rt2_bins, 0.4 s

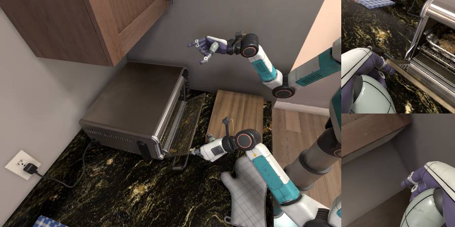R 596 -147 371, 72 62 -31, 69 -69 21, 65, tips 15 -10 122, 16 103 119, 6 36 87, -9 31 79, -18 32 71. L 506 137 102, 55 -50 -67, -56 -82 15, 64, tips 15 10 122, 15 -102 118, 6 -36 87, -9 -31 78, -18 -32 70. Camera 423 559 792, 29 -61 -74, -94 -33 -9

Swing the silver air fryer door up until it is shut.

0 128 130 129 128 128 128 77 128 128 128 128 128 128 128 128 128 128 128 128 128 128 128 129 128 128 128 128 128 77 128 128 128 129 133 130 128 128 128 128 128 128 128 128 128
